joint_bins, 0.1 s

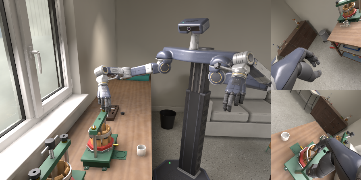R joints 43 80 -69 59 98 -77 -48, 607 -238 274, 0 0 -100, 50 87 0, 61, tips 19 4 124, 24 80 125, 6 80 125, -10 41 64, -21 39 58. L joints 92 91 -56 114 85 -89 31, 395 379 405, 0 0 -100, -98 -17 0, 16, tips 15 -31 125, 24 -63 125, 6 -63 125, -10 -41 66, -21 -39 60. Torso joints 609. Base. Camera 1237 611 735, -68 -66 -31, -70 72 1

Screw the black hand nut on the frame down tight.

123 129 129 120 128 128 124 128 128 129 127 128 128 128 128 128 128 128 128 128 128 128 128 128 128 128 128 128 128 128 44 128 128 128 128 128 128 128 128 128 128 128 128 128 128 128 128 128 128 128
